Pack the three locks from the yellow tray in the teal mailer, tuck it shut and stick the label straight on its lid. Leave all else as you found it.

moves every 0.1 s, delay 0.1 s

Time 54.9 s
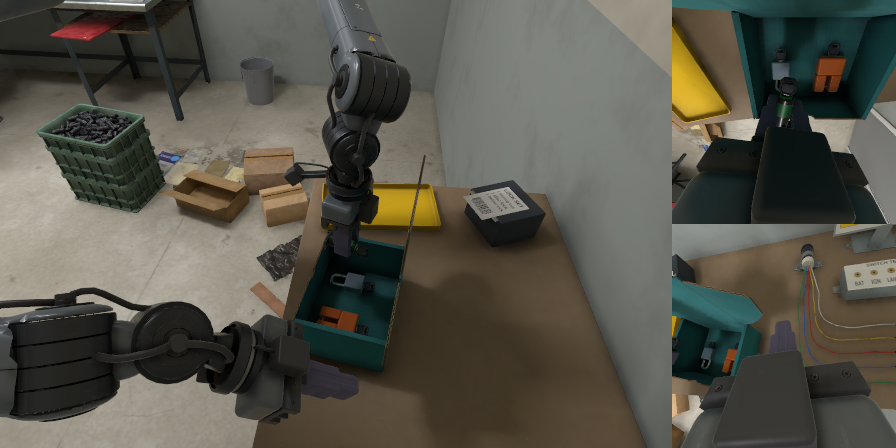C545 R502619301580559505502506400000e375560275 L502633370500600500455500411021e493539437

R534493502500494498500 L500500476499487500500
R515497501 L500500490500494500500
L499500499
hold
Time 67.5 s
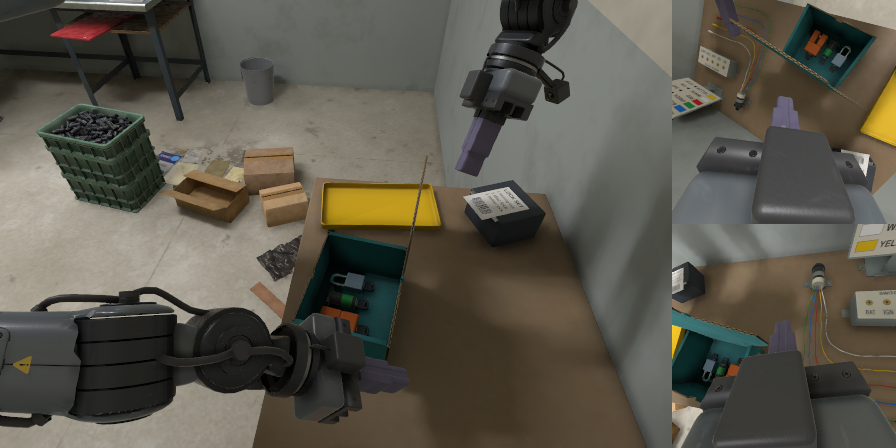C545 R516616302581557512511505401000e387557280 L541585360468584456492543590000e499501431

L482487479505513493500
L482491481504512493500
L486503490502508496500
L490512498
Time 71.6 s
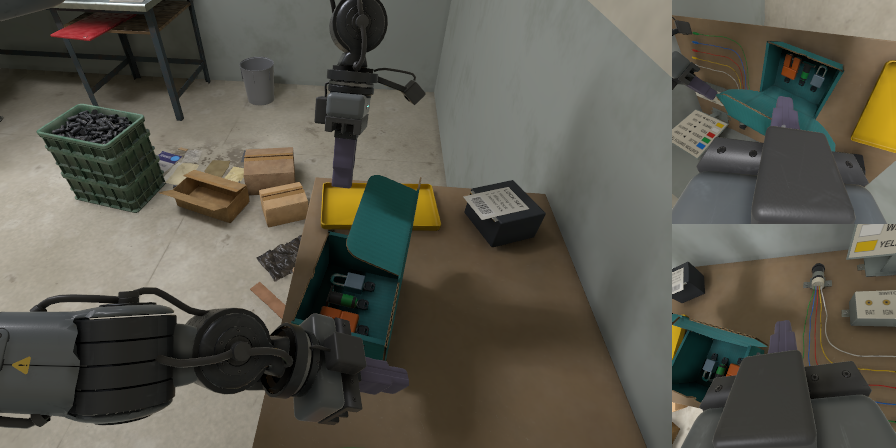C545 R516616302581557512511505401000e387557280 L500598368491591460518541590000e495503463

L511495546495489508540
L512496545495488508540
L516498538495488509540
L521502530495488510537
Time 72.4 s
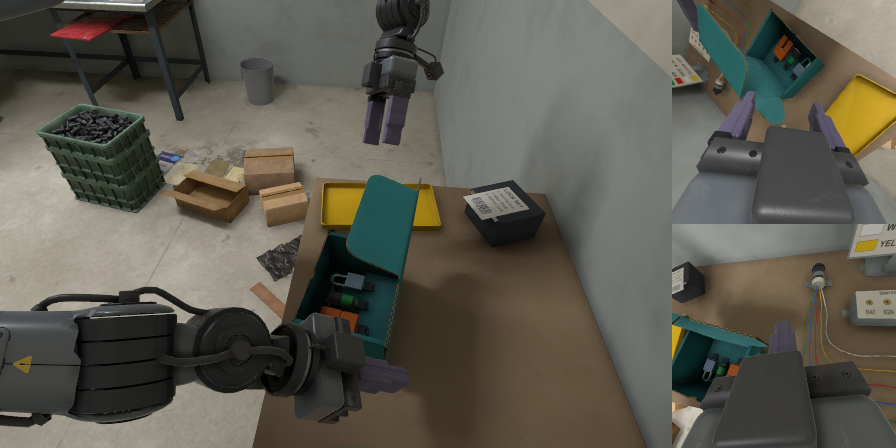C545 R516616302581557512511505401000e387557280 L519599397484579440469553579078e481508489

L539516492495489512500e519508470
L538517492496488512500e517517471
L538517492496488512500e515520469
L538517493495488511500
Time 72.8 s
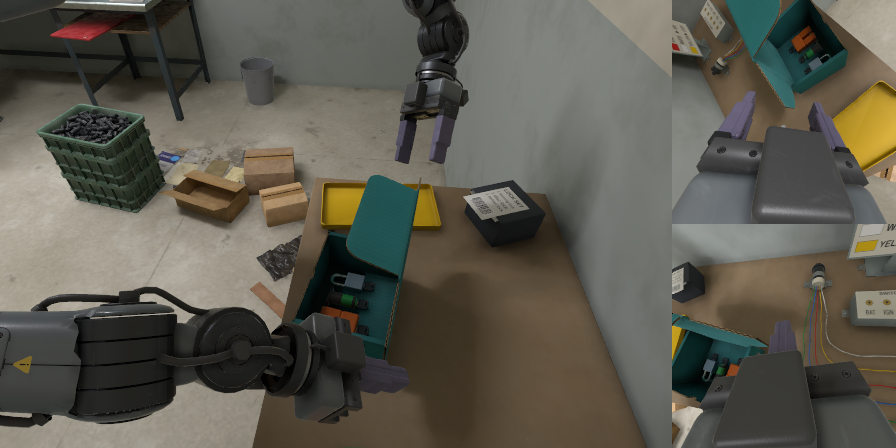C545 R516616302581557512511505401000e387557280 L536606394481571432446550568078e490512476

L539516492495489511500
L536516493496489511500
L522510495497493506500
hold
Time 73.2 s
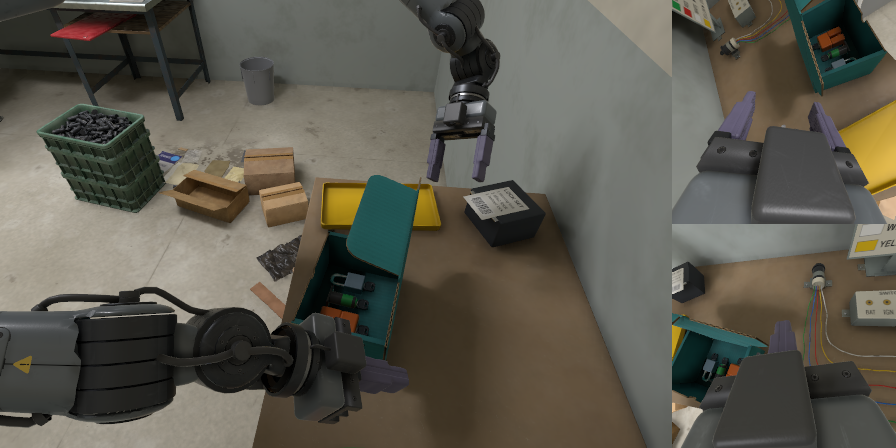C545 R516616302581557512511505401000e387557280 L551613390480563425429544555078e494524460

L502500502
L501500501
hold
R499500501 L499500499
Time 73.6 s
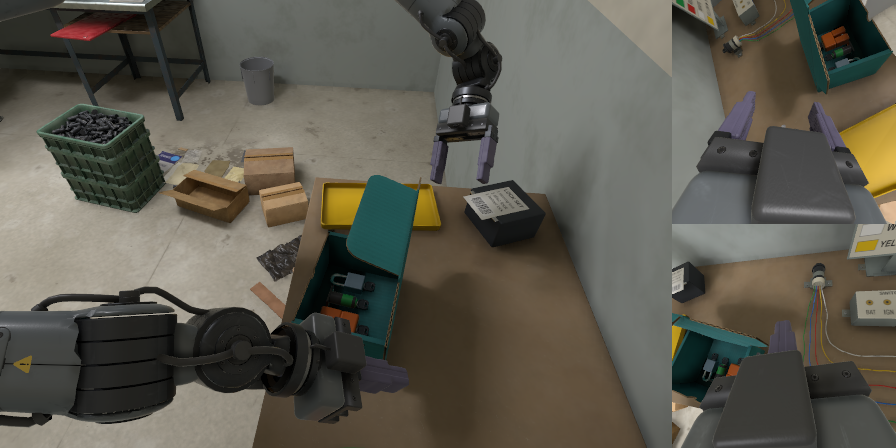C545 R516616302581557512511505401000e387557280 L552613390481562424428544554078e495526458

R498500508 L493500496
R495501515 L486500492
R491501517 L482500493
R488501513 L481501495
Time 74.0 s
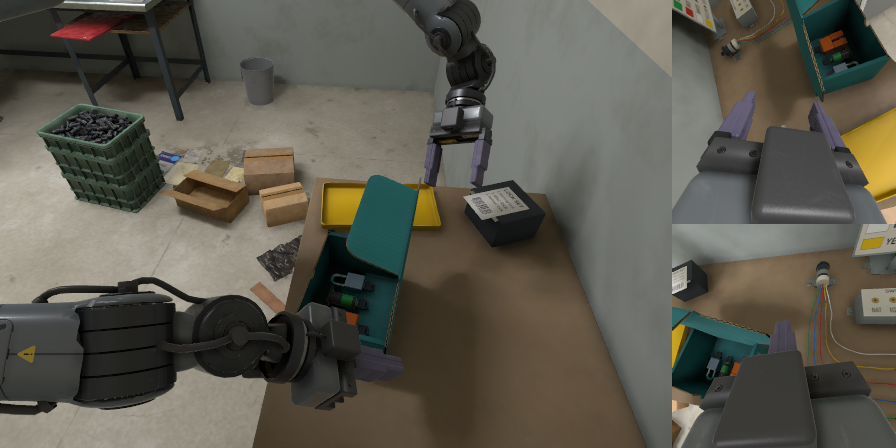C545 R515617307581557512511505401000e386558281 L548613388481562424429544554078e494525460

R484501511 L479501499
R480502512 L477502500
R479503516 L475502498500500501500
R481503518 L475502495
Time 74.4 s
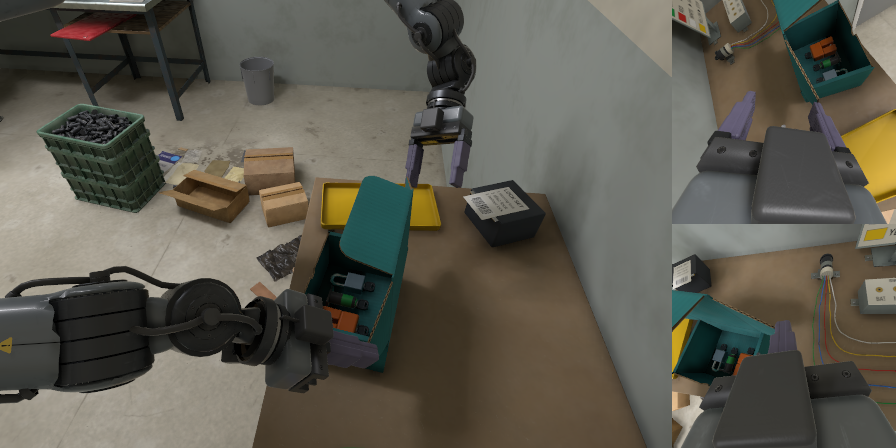C545 R508617310581557511510505401000e380561279 L540614388482563424429544554078e492523468

R484503521e492504498 L476502491
R487503522 L479502489
R490503523 L480502487
R493502524 L483501486
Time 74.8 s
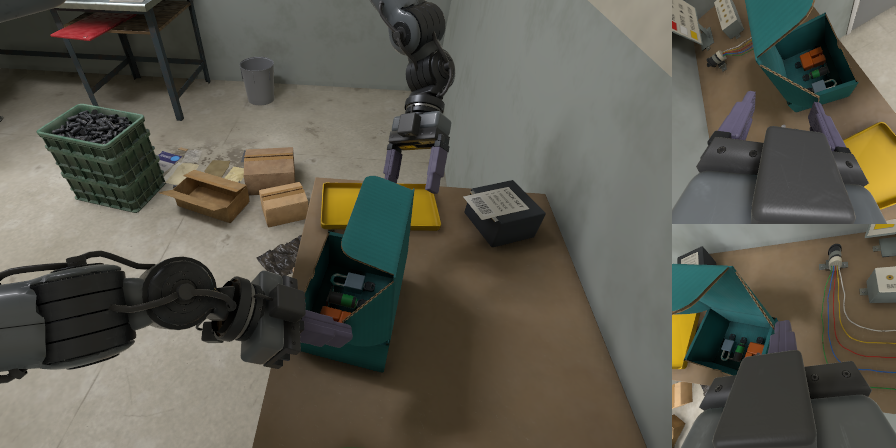C545 R500618319581557511510505401000e375563278 L529615385481563425428544554078e489523473

R495502525 L486501484
R498501524 L490501482
R500501521 L492501482
R500503517 L492501485499500499500e502500495
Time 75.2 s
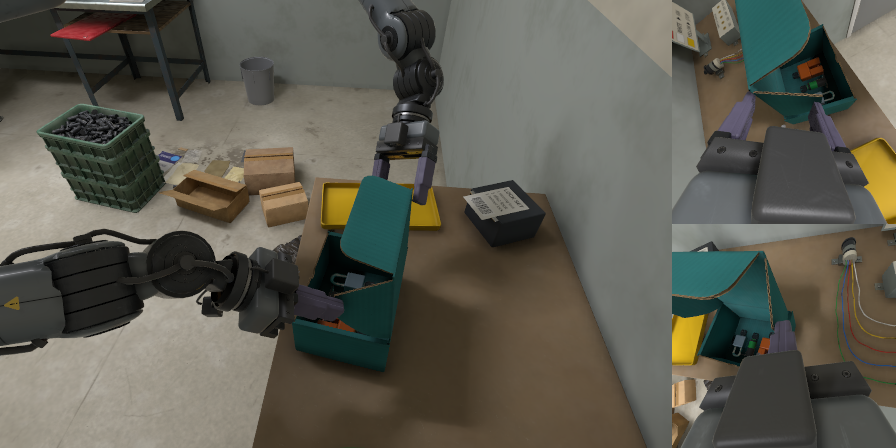C545 R498618329581557512511505401000e375565281 L523615378481563424428544554078e489524473

R494508515 L488505490498500492500
R488513511 L484509496496500486500
R485517507 L482511502495499484500
R486518505 L483512504495499483500
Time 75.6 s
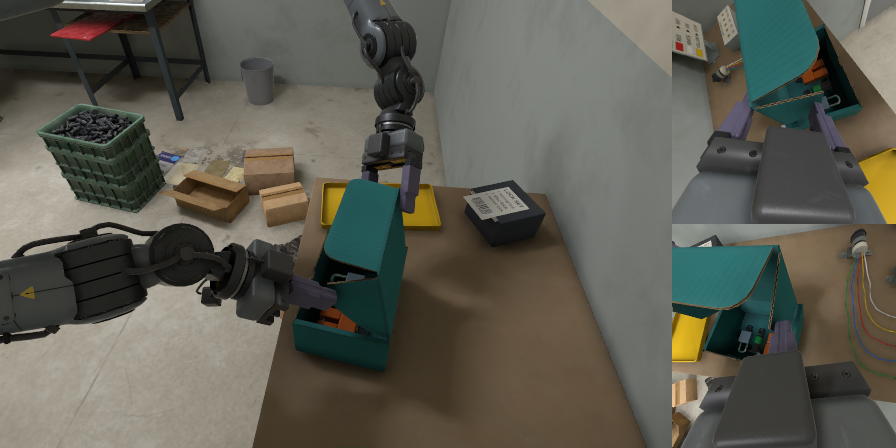C545 R496621334581557512511505401000e375568283 L519617374488562422434553553078e488524475

R487520504e494505501 L484514504496500484500
R488522503 L483517504497500487500
R491520501 L482518505498500492500
R495516501 L482518506
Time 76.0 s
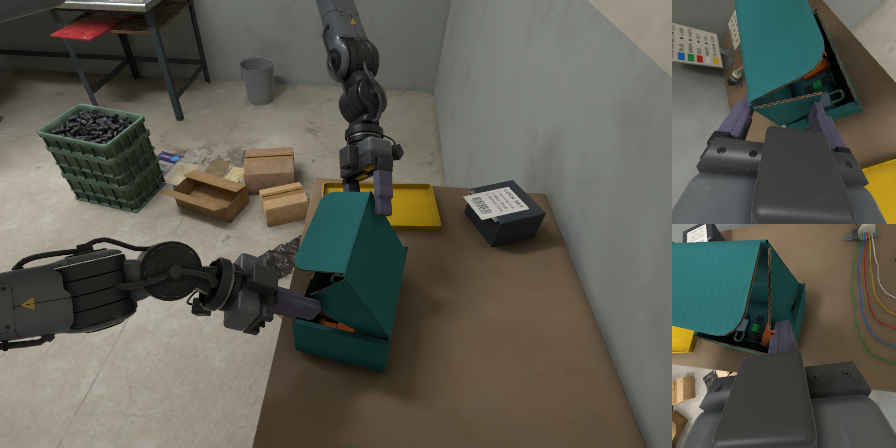C545 R489631336581557512511505401000e372570284 L511624376504557418449572548078e484528480

R498508500 L489512505
hold
L499502501
hold
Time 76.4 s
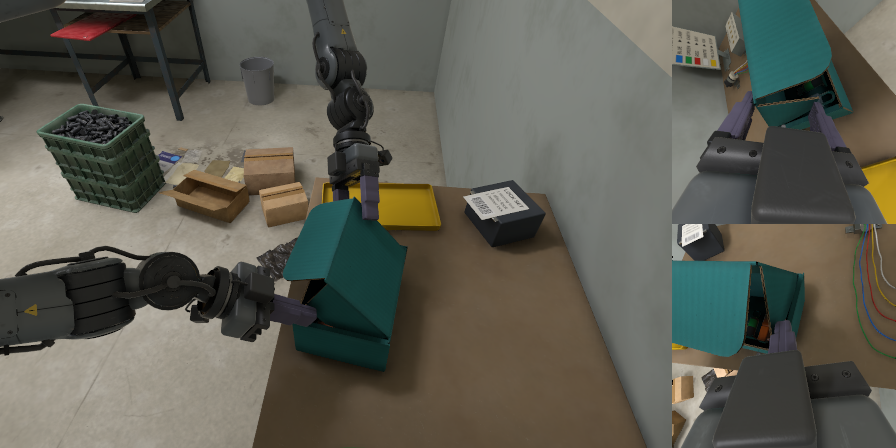C545 R488635336581557512511505401000e371572286 L507627378504557418450573547078e483530481

R499498499
R490488490 L500501501502502500500
R480477482500501502500 L501501502504504499500
R475470485500503506500e482485476 L501500501505505499500
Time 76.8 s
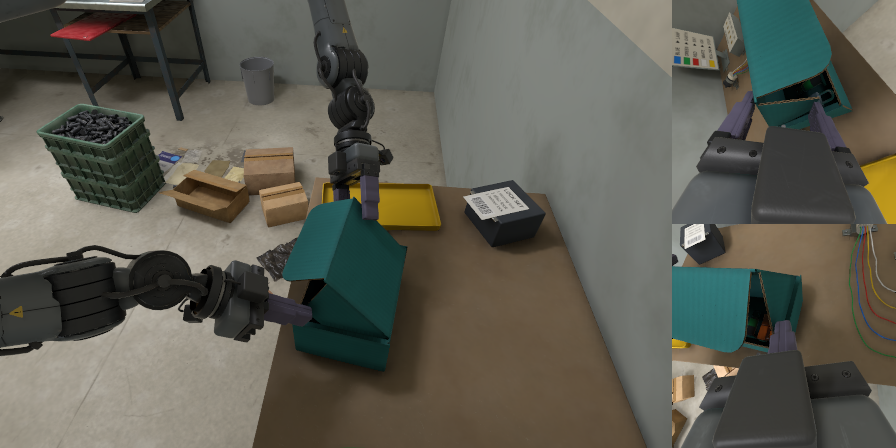C545 R487632334581557512511505401000e368571283 L507627378503558418451572549078e483530481

R477466498500506509500e491488484 L501500501505505499500
R482467509500508511500e501495495 L501500501505505499500
R486472517500508513500 L501500502505505499500
R494481524499509513500
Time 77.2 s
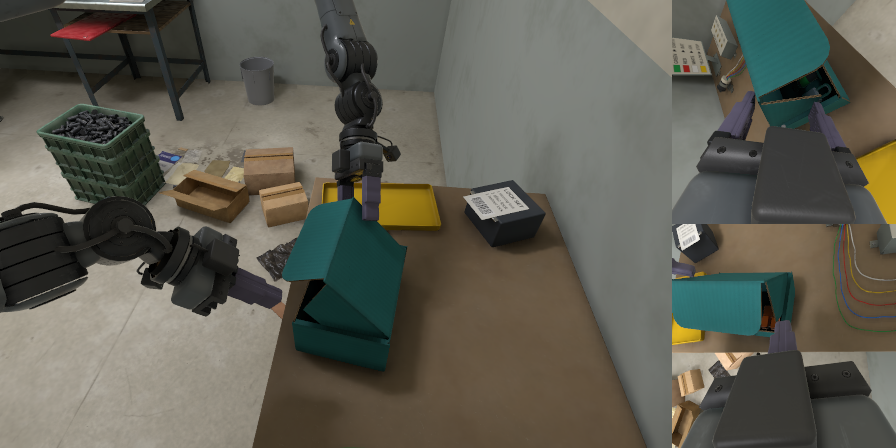C545 R476617333573569505500506400000e364566277 L508627379498564423457569558078e484527480

R502491531499510513500
R507498538499510513500
R509502542499510513500 L500500501
R510504543499509513500
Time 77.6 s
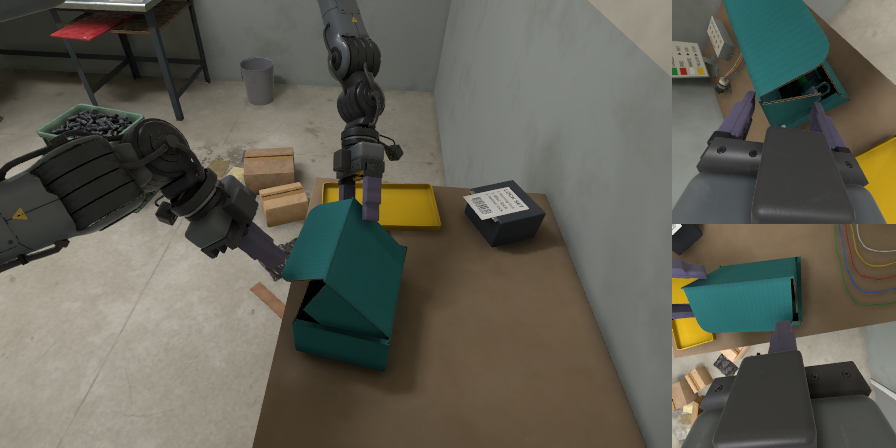C545 R477613345560580496487504401000e375575294 L508627379497565424458568560078e485527479

R510506540499509512500
R510511523499506507500
R509518506 L499501500
R507523496 L496502500503501503500
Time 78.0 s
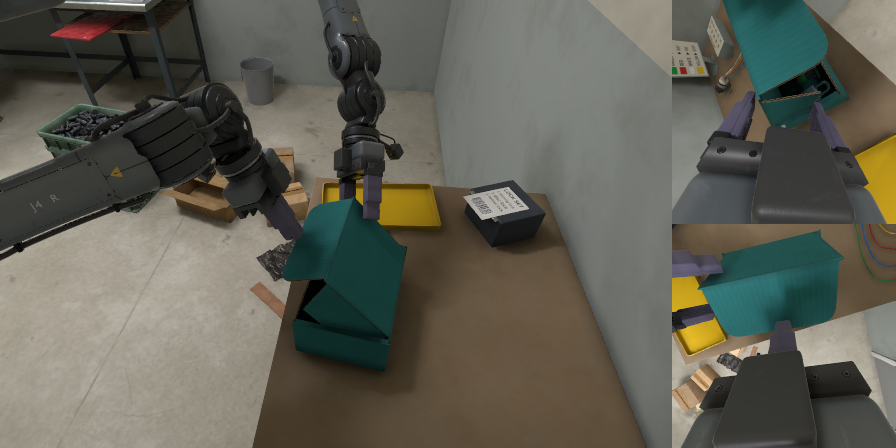C545 R482617361545588488474500403000e386579318 L508627379497565424458568560078e485527479

R506524497 L494502502507501506500
R507521497 L495500502509500508500
R509518496 L495500502509500509500e508492490
R509517497 L494501502509501509500e508493489
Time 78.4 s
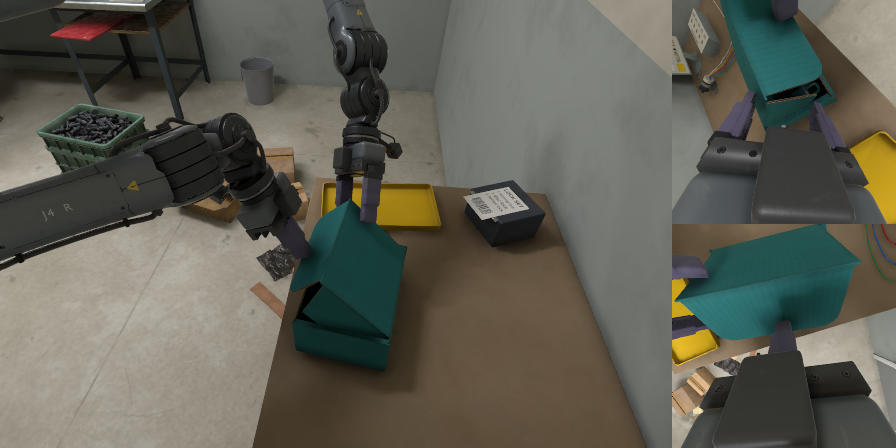C545 R485627359545588488474500403000e390576314 L506627380491572431452557566078e486525478

R507516498 L494502503510501509500
R504516499 L492505504510500509500
R502515499 L491507504510500509500
R500509500 L491508503510501509500
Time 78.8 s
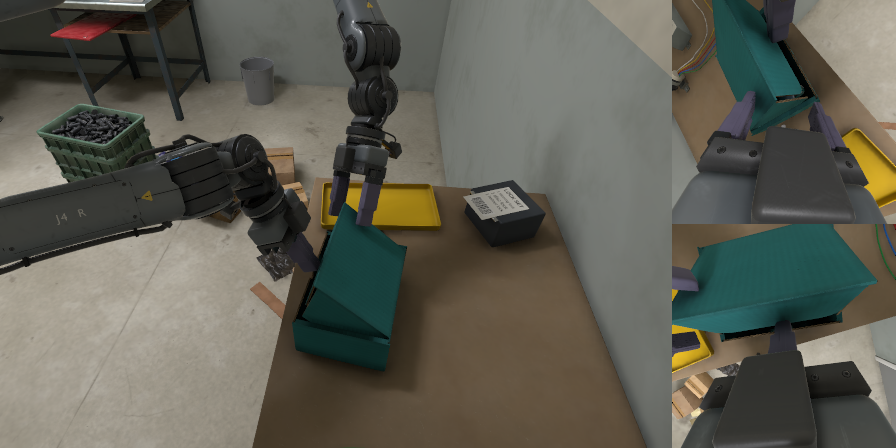C545 R488634359545588488475500403000e393574313 L503628381480579442446540574078e489523474

R499502500 L492507502510501509500
R497499501 L493508502510500510500
R493498501 L493510502510500510500
R488494503 L494512501510501509500
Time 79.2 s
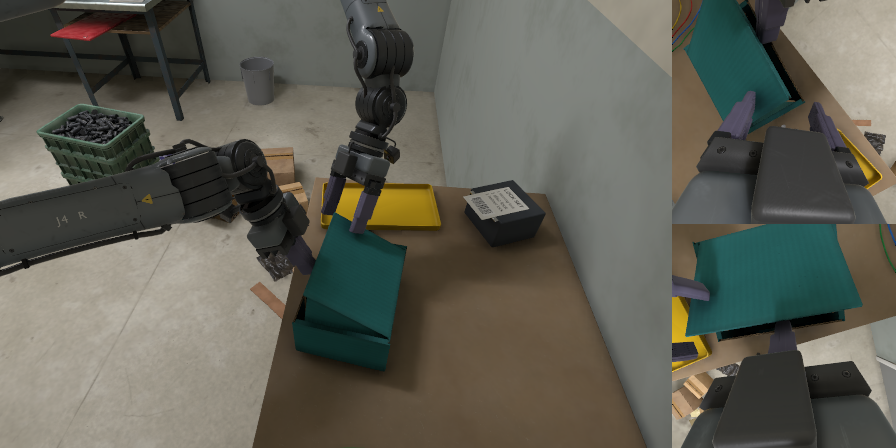C545 R487635359545588488475500403000e392574312 L500631382468583454442521578078e492524466

R485489504e491504496 L495513501509501509500
R483485505e490506497 L497513500508500508500
R484483504 L498513500508500507500
R488482503 L499512500507500507500
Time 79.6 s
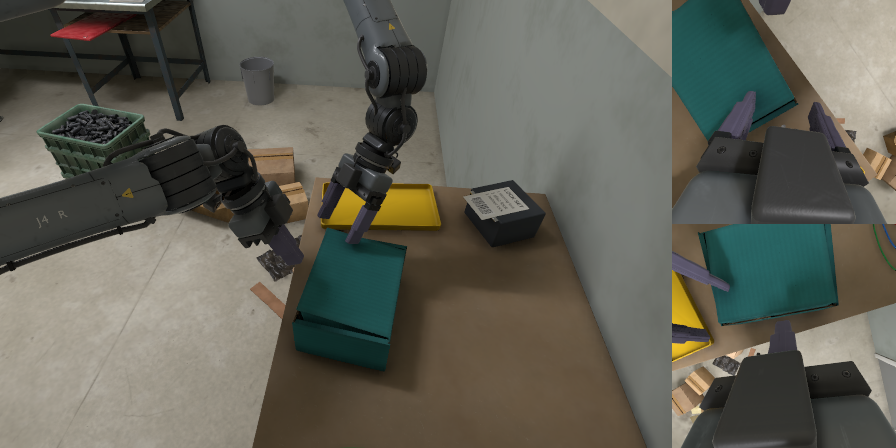C545 R480630361546588488475500403000e388576311 L498636383457584465441503580078e495526456

R492483502 L500511500506500506500
R496490502 L500507500504500503500
R498496501 L500504500
hold
